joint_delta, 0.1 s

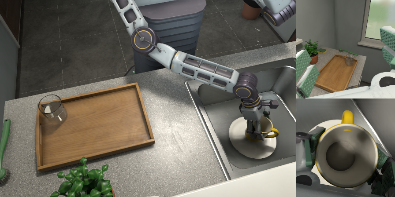R joints 63 -8 -67 47 -133 56 9, 731 197 845, 42 37 -83, 67 -75 0, 78. L joints 64 26 -31 140 -117 63 49, 371 -71 1376, 37 -93 -7, -87 -37 31, 112. Torso joints 336. Camera 1037 -338 1708, -54 13 -83, 25 97 -1

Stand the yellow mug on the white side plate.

R492482496456503468484490 L500499499500500500500500
